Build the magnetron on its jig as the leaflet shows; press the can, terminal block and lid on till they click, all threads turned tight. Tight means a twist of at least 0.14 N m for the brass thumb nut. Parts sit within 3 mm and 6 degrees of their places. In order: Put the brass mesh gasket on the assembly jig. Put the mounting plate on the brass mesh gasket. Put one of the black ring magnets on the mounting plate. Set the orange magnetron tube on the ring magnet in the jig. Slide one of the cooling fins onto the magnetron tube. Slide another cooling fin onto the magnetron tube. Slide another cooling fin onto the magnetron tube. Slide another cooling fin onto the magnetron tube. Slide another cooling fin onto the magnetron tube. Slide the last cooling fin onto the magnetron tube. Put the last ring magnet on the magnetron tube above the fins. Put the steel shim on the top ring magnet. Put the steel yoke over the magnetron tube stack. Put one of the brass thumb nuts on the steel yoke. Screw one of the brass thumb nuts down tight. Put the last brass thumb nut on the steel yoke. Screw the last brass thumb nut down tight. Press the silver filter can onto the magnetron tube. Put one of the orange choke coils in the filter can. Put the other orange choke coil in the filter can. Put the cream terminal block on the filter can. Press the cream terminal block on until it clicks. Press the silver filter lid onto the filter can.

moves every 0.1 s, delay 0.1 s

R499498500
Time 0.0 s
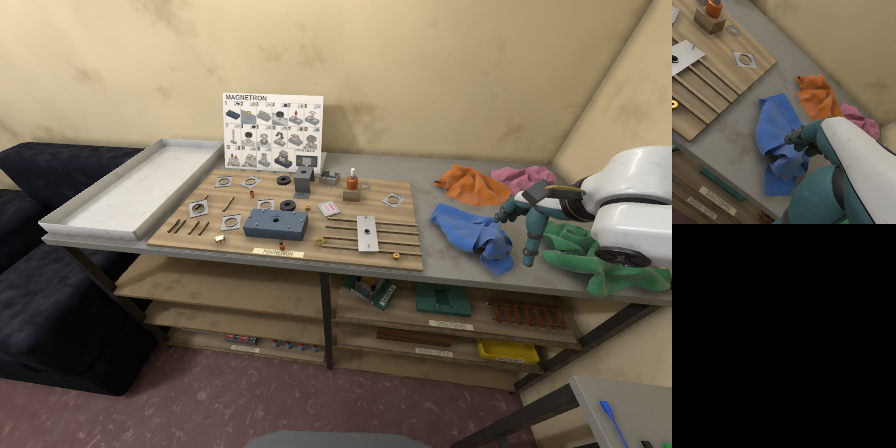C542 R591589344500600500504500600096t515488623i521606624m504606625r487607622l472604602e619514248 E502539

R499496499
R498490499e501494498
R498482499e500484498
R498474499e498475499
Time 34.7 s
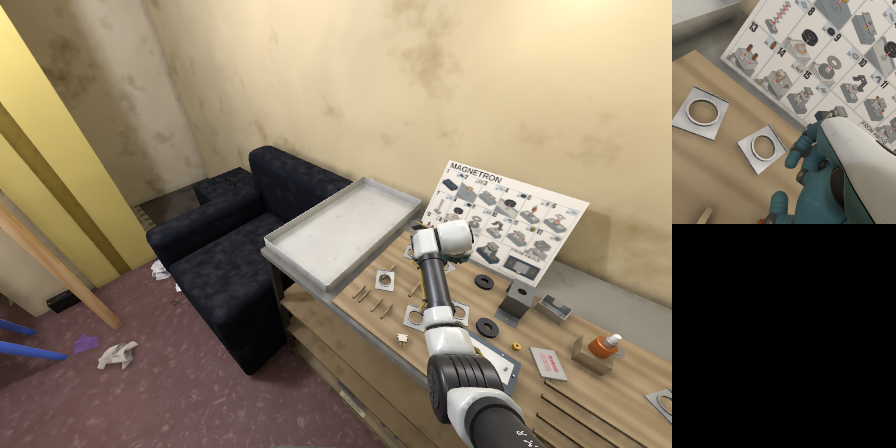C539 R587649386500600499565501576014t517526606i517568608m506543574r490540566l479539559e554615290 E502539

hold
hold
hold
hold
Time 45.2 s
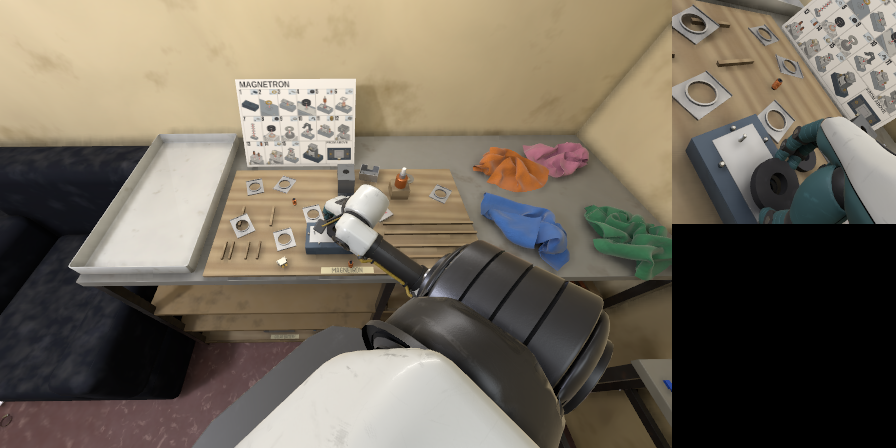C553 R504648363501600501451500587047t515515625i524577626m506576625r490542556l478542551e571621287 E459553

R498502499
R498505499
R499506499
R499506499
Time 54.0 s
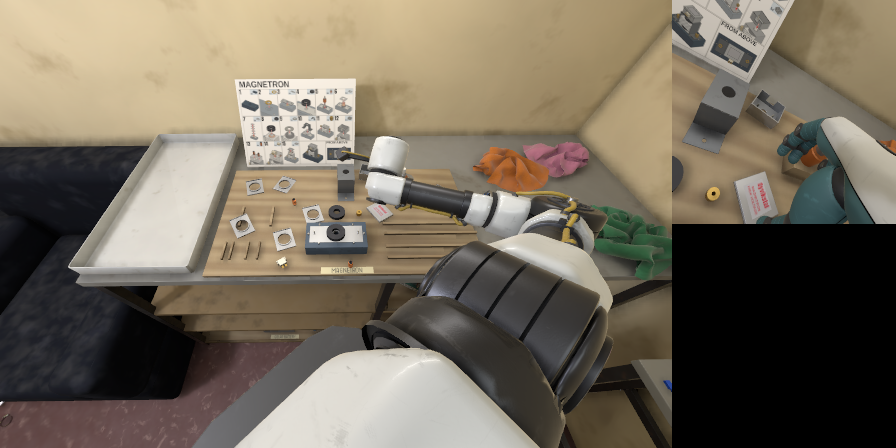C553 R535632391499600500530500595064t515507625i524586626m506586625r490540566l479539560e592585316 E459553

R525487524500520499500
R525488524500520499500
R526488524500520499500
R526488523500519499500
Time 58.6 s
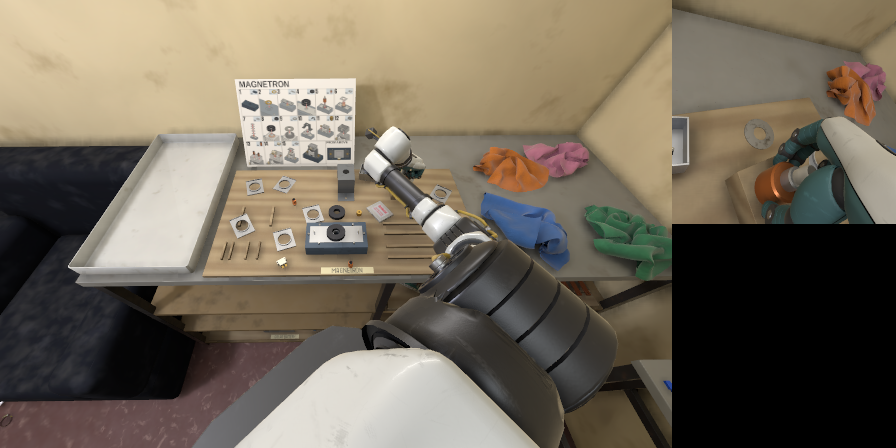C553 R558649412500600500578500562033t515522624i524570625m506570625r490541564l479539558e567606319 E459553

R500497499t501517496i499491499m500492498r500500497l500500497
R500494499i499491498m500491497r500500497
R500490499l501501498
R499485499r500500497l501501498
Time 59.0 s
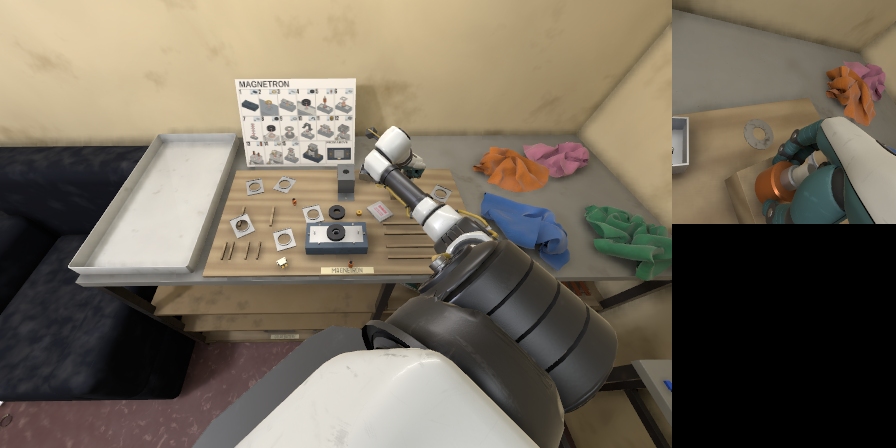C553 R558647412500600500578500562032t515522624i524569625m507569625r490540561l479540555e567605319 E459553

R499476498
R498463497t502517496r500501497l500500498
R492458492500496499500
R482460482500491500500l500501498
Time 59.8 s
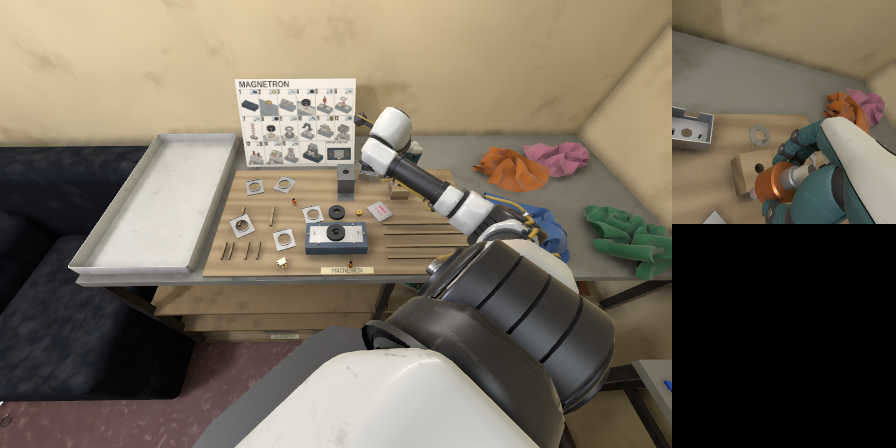C553 R545629400501600501561499579032t515522624i524569625m506569625r490542556l479541551e581596318 E459553

R461501465499480501500
R461501466500480501500
R461500466500480500500m500492497r500501499l500501499
R461501465499480500500
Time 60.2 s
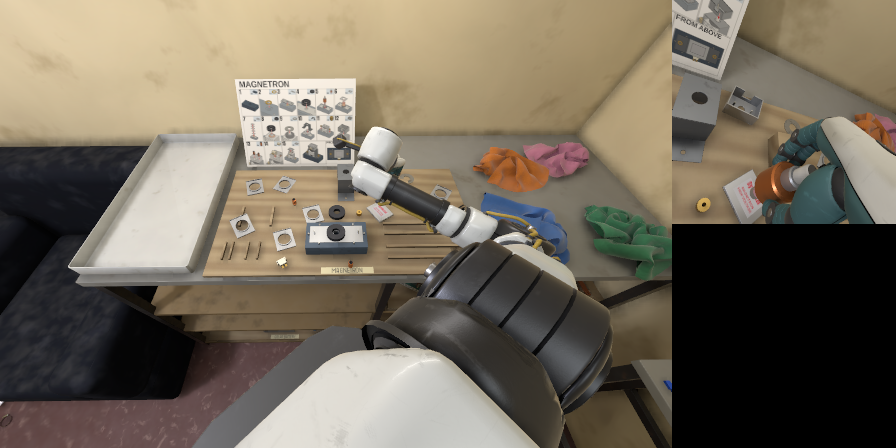C553 R530630386500600501537499593032t515522624i524569625m506569625r490542556l478541551e580603311 E459553

R461500466499481500500
R461501466500481501500
R462501466500481501500
R464500467500481500500
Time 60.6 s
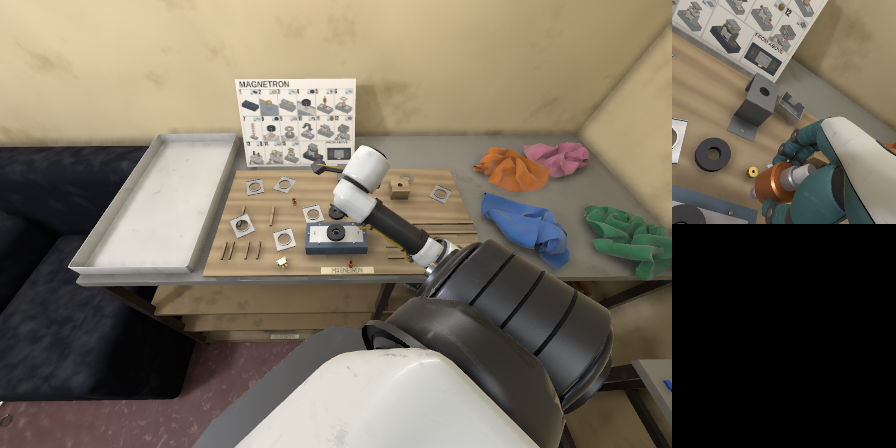C553 R516631373500600500511500599032t516522624i524569625m506569625r490543555l478542550e568618300 E459553

R467500471500483500500
R472501475500486500500
R480504482500490500500
R488508489500494500500
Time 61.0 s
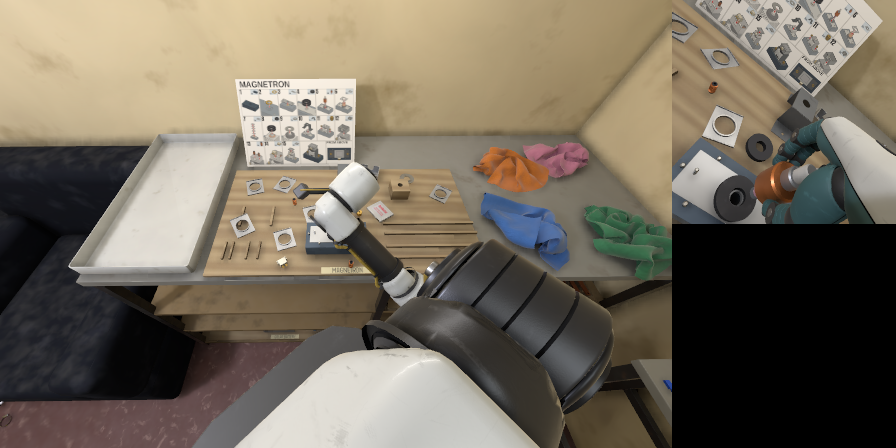C553 R505632363500600500492500600032t516522624i524569625m506569625r490543555l478542550e552628289 E459553

R494508495
R498504498499499500500
hold
R499498499
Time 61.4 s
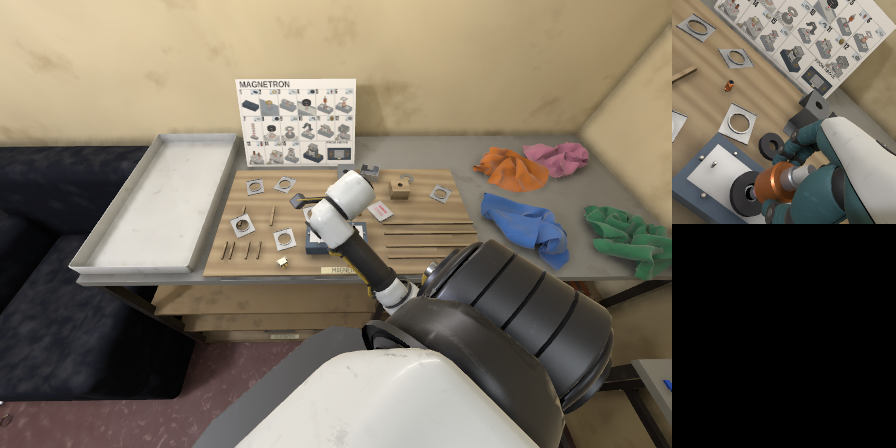C553 R504634362500600500489500599032t516522624i524569625m506569625r490543555l478542550e551629286 E459553

hold
hold
R498499500501500500500
R498499500501500499500
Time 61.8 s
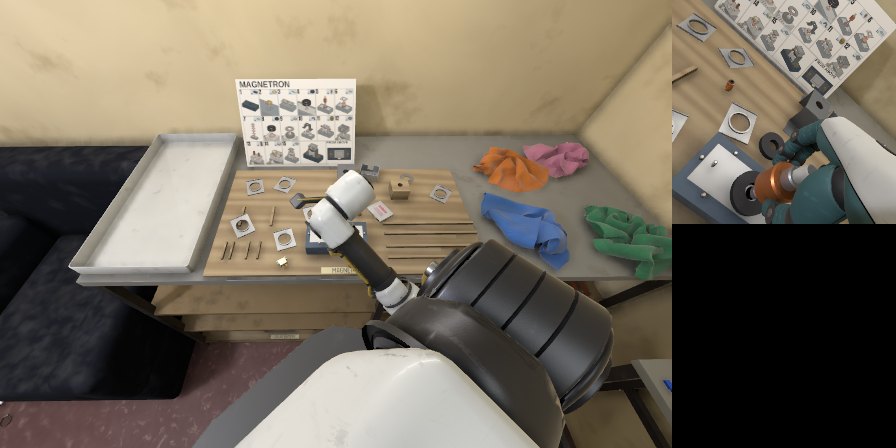C553 R504634362500600500489500599032t516522624i524569625m506569625r490543555l478542550e550629286 E459553

R499501500
R499503500
R499506500
R499507499
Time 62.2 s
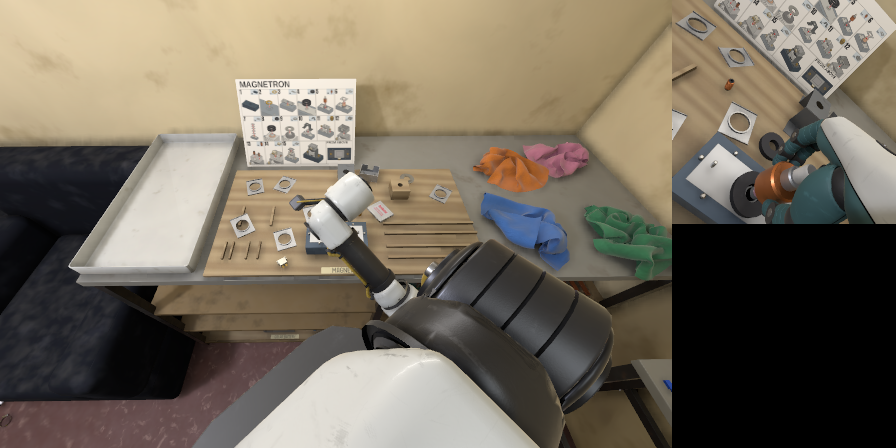C553 R504636362501600500489500599032t516522624i524569625m506569625r490543555l478542550e550629285 E459553

R498508499
R498509499
R499511499
R500513499
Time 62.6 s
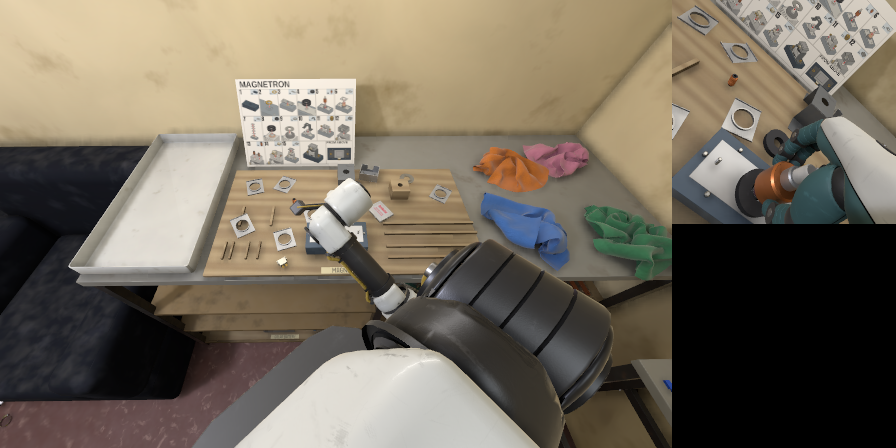C553 R504641362501600500489500599032t516522624i524569625m506569625r490543555l478542550e550630282 E459553

R499514499
R499512499
R499507499
hold
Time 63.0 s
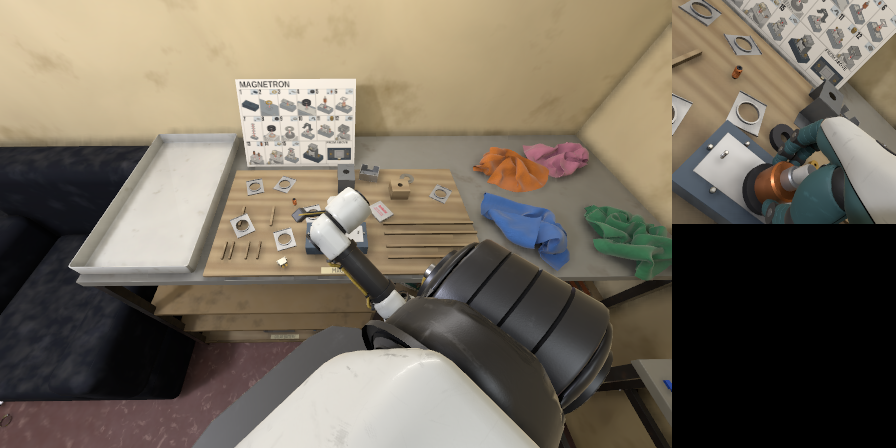C553 R504646362500600500489500599032t516522624i524569625m506569625r490543555l478542550e551630280 E459553

hold
Rt501513497i499494498m500494498
Rt500504499i500498499m500498499
Rt500499500i500501500m500501500
Rt500497500i500503500m500503500
Rt500495500i500505500m500505500
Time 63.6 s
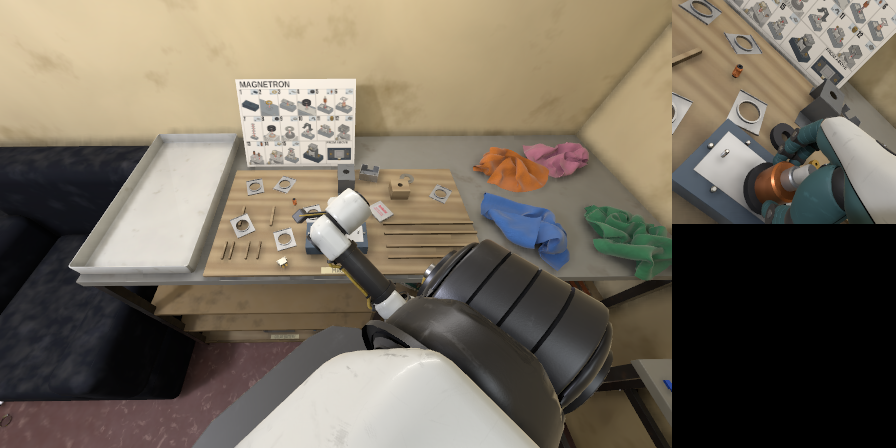C553 R504646362500600500489500599035t515520624i524571625m506571625r490543555l478542550e551630280 E459553

Rt500492500i500509500m500510500r500500503l500498504
Rt500494500m500508500r500499504l500499503
Rt500497500m500505500r500498507l501498506
Rm500501500r500499504l500499502
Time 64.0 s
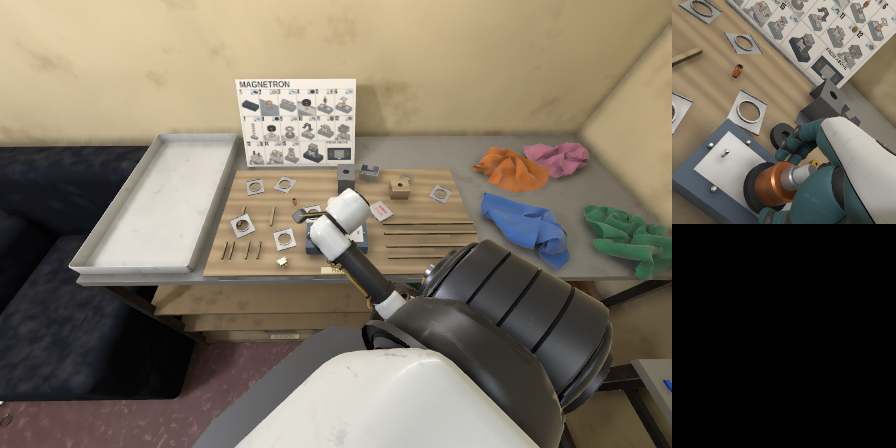C553 R504646362501600500489500599051t515514624i524579625m506580625r490541560l478540554e551630280 E459553

Rl501498503
Rr500500502l501499503
R499496500l501500504
R499492500r500500502l500500502
R498484499r500500502l500500501
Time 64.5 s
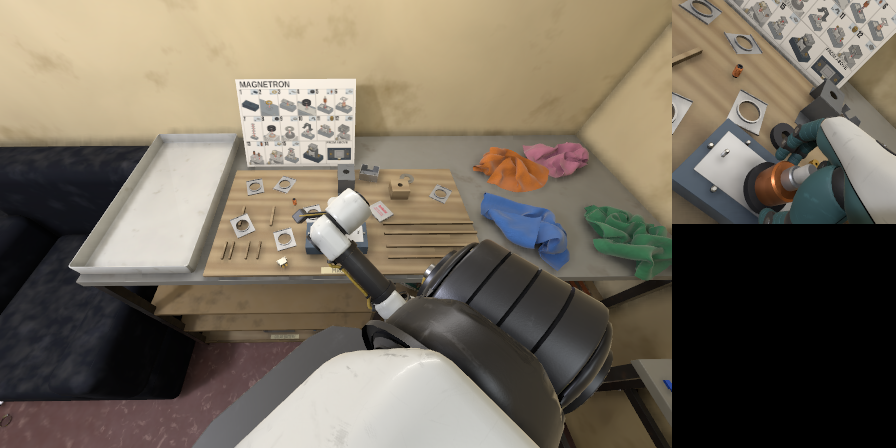C553 R504645362501600500489500599051t515514624i524579625m506580625r490541564l479539559e551630280 E459553

R498474499
R499460500
R499450503500501500500r500499501
R500454516500504500500
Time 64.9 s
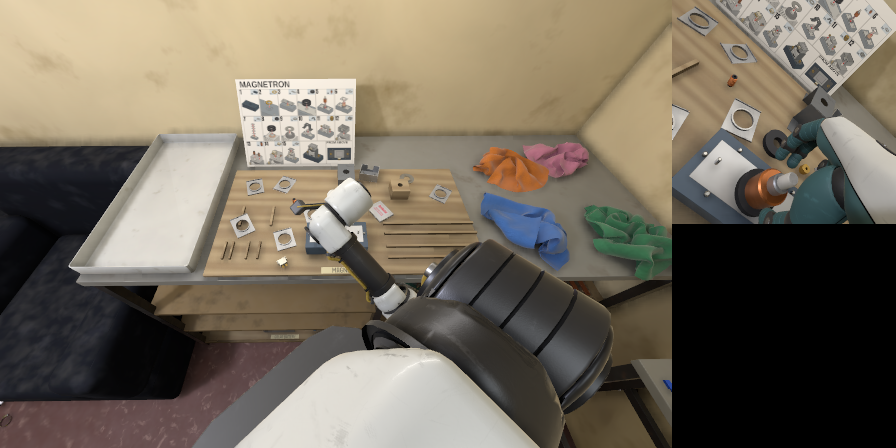C553 R504634363500600501489499599051t515514624i524579625m506580625r490541565l479539559e549629288 E459553

R500469531500508500500
R501495543500510499500
R501518547500511500500
R502531548501512500500
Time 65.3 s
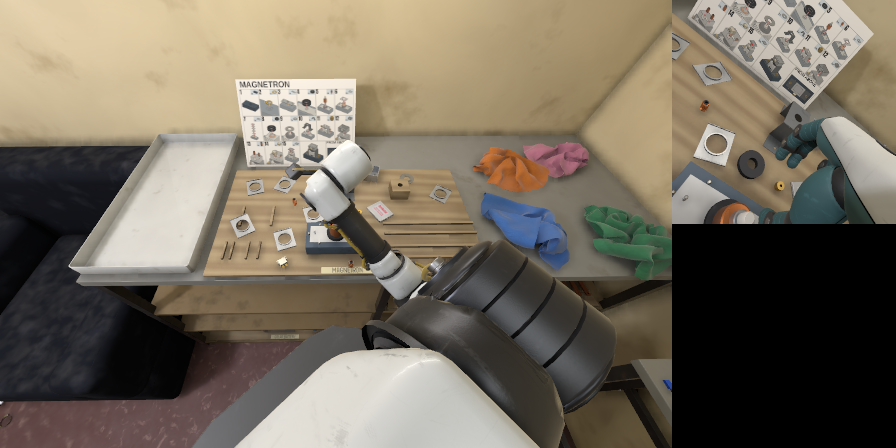C553 R504626375501600500500500600051t515514624i524579625m506580625r490540566l479539559e547624303 E459553

R502533545501511500500
R501533533501509500500
R501532522501506500500
R500527510
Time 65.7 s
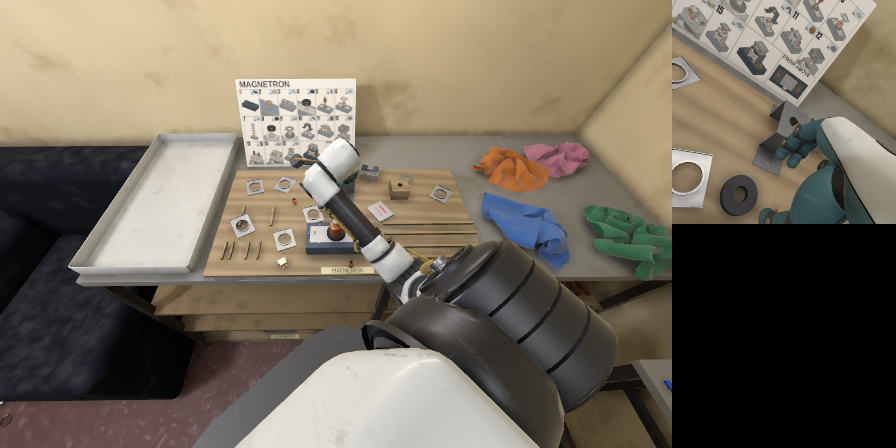C553 R505639391500600500514500599051t515514624i524579625m506580625r490540566l479539559e543623305 E459553

R500520503501501500500
R499510499
hold
R499499499
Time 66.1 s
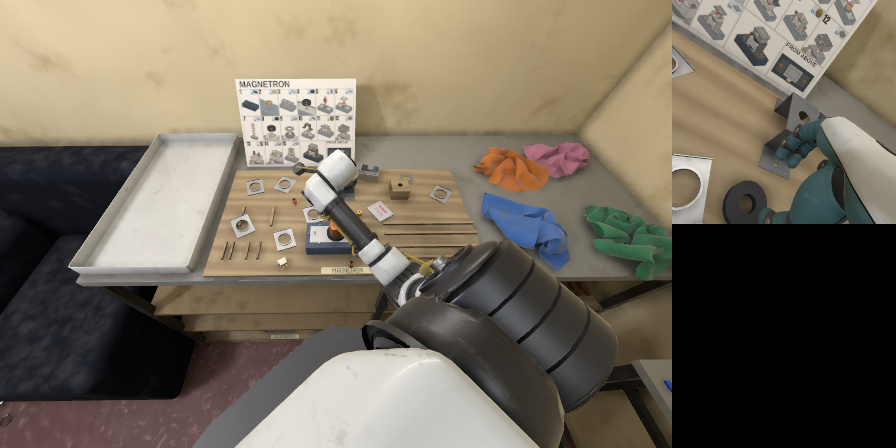C553 R505646393500600501515499599051t515514624i524579625m506580625r490540566l479539559e542624304 E459553

hold
hold
B502503500
B509510500
B518521500
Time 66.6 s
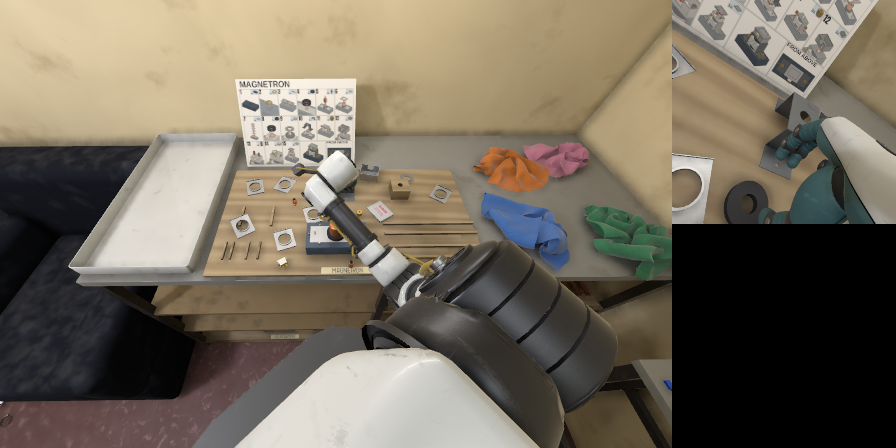C553 R505646393500600501515499599051t515514624i524579625m506580625r490540566l479539559e540624304 E459553

B527532500
B534540500
B538545501
B539547501
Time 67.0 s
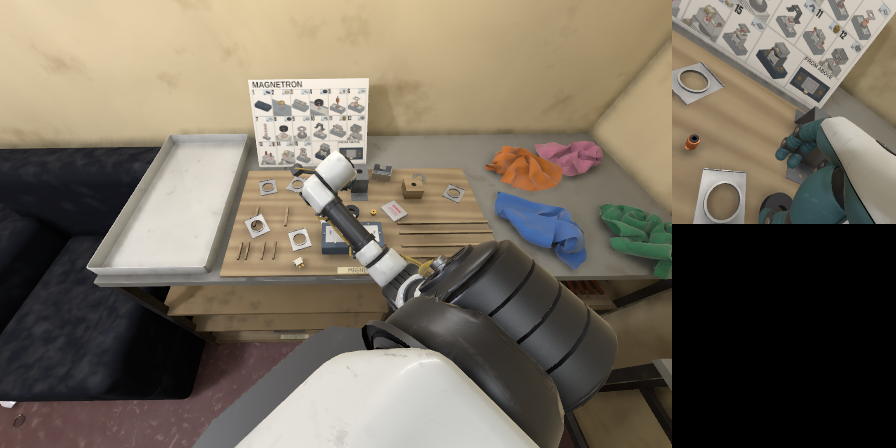C553 R504646393500600501515499599051t515514624i524579625m506580625r490540566l479539559e536624304 E459553

B538545500
B535540500
B528532500
B519523500
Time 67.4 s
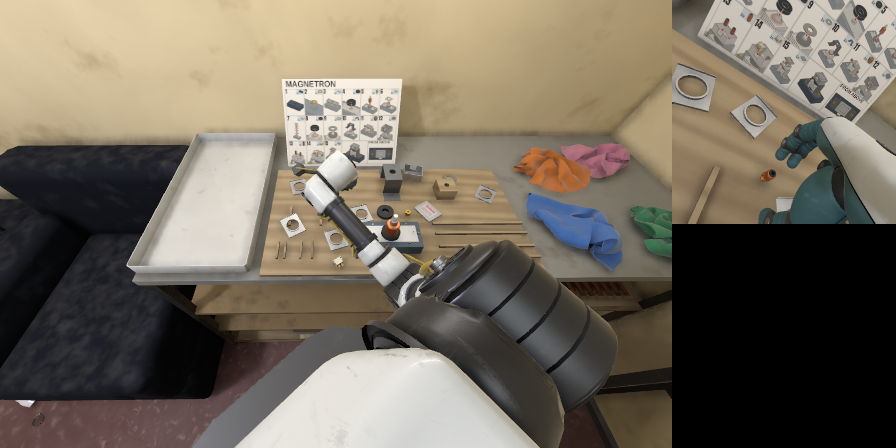C553 R506646393501600501515499599051t515514624i524579625m506580625r490540566l479539559e543624304 E459553

B511513500
hold
hold
hold
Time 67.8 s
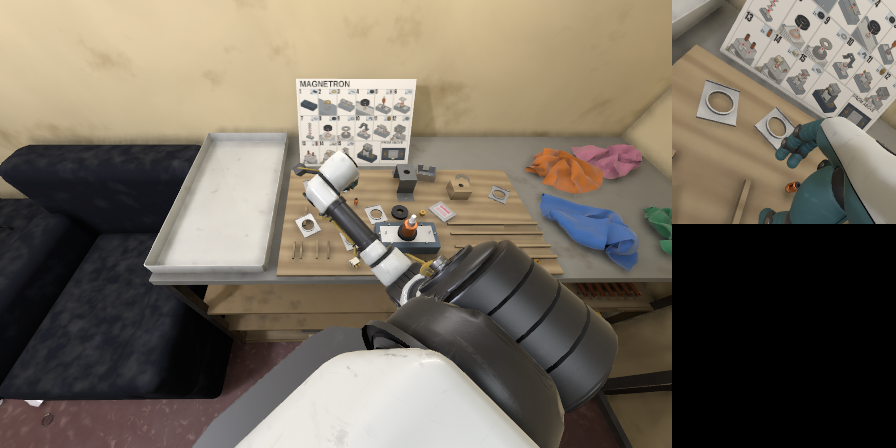C553 R507646393501600501515499599051t515514624i524579625m506580625r490540566l479539559e545624304 E459553

hold
hold
hold
hold
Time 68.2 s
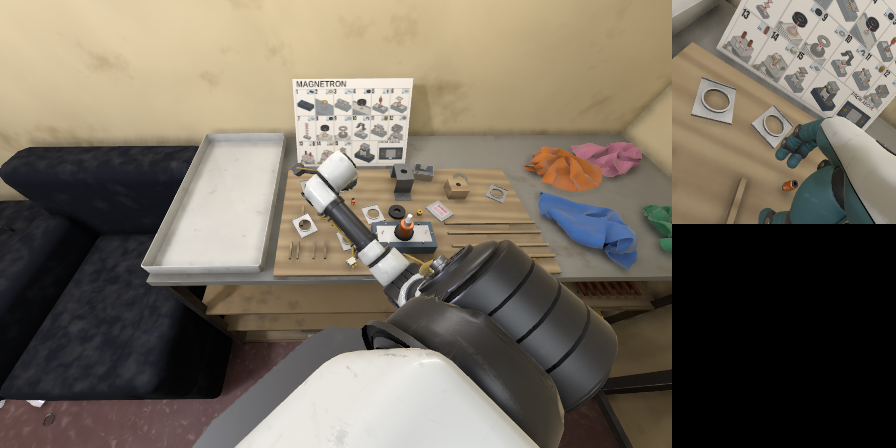C553 R505646393500600501515499599051t515514624i524579625m506580625r490540566l479539559e542624304 E459553

hold
hold
hold
hold
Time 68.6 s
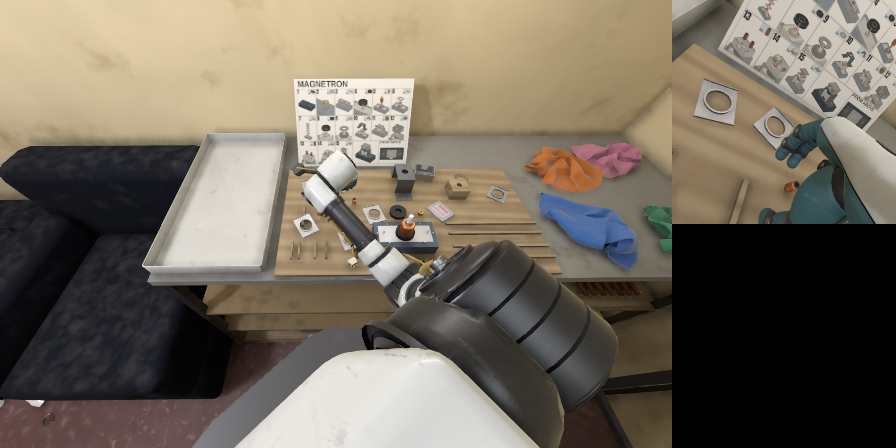C553 R505646393500600501515499599051t515514624i524579625m506580625r490540566l479539559e543624304 E459553

R500500509500503500500t500493500i499507500m500507500
R500503521500505500500
R501506535500509500500
R502508544501511500500t500498500
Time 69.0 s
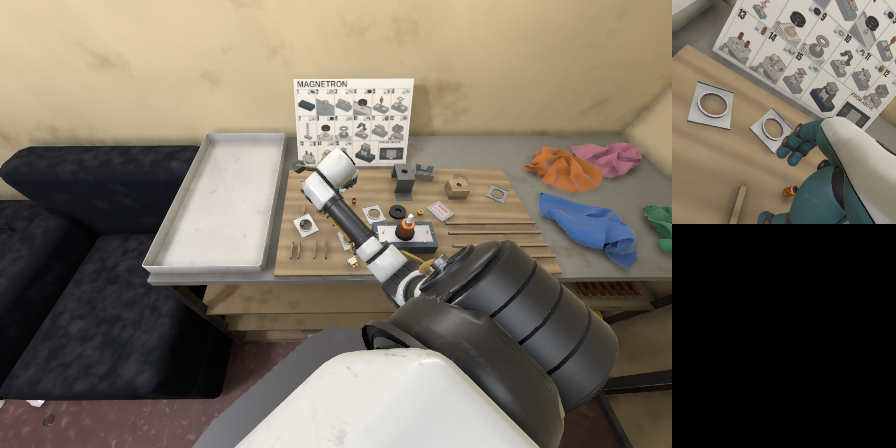C553 R506647399500600501520499598062t515508624i523585625m506586625r490540566l479539559e539622309 E459553

R502509547501512500500
R502509544501511500500
R502507537501509500500
R502507530501508500500
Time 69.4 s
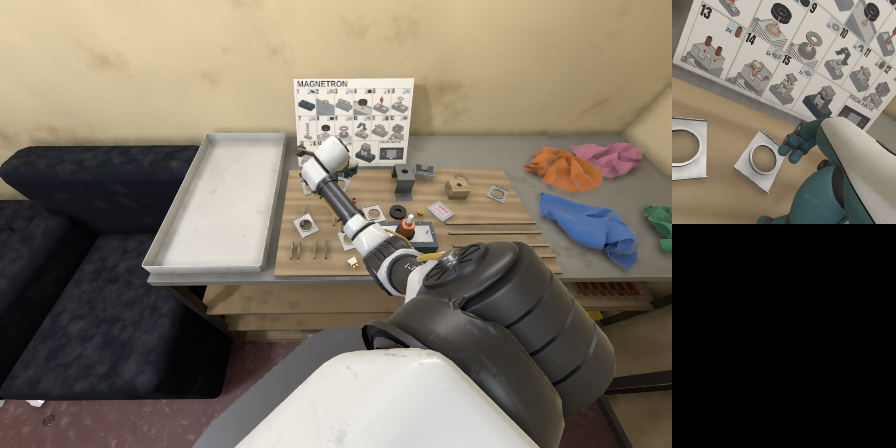C553 R507652417500600501535499594064t515507624i523586625m506586625r490540566l479539559e528614320 E459553

R501508518
R500509508
R500506501
hold
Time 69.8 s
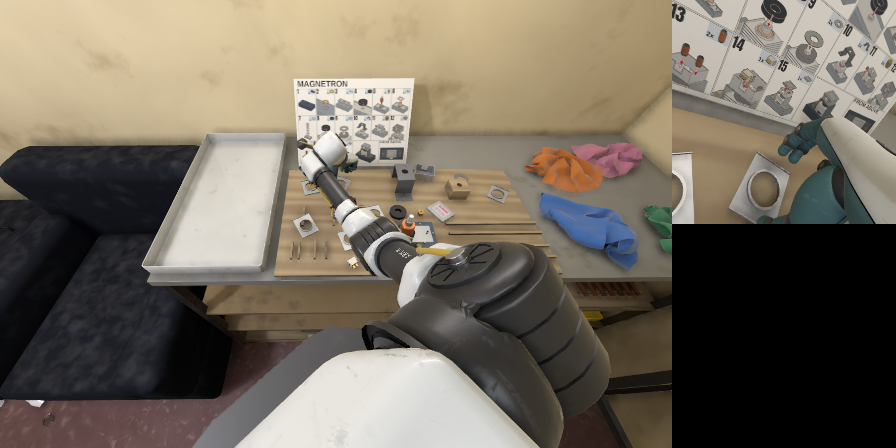C553 R507656424500600501540499592064t515507624i523586625m506586625r490540566l479539559e524611324 E459553

R500499498500501500500
hold
hold
R500504499
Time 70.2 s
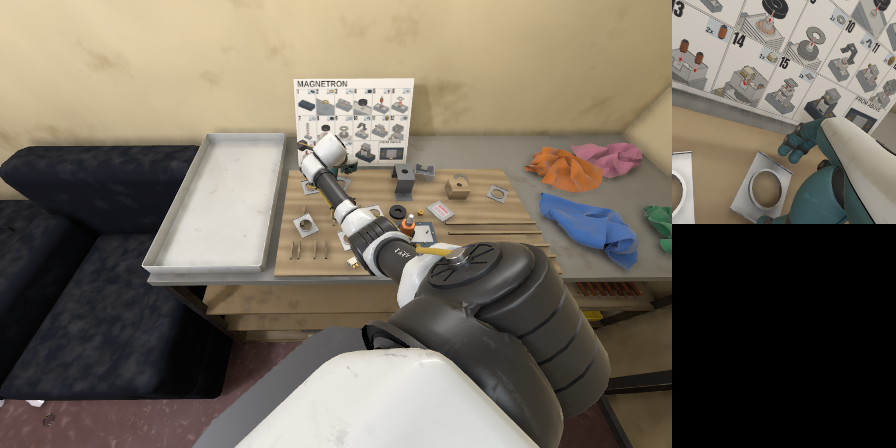C553 R507656424500600501540499591064t515507624i523586625m506586625r490540566l479539559e524610324 E459553

R500510499
R500512499
R500508499
R500504499
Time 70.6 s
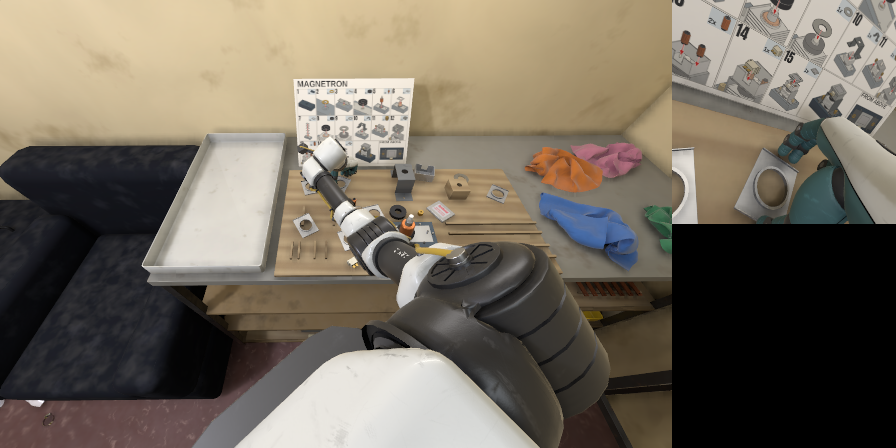C553 R507660424500600501540499591064t515507624i523586625m506586625r490540566l479539559e523610324 E459553

hold
hold
Ri500494500m500495500
hold
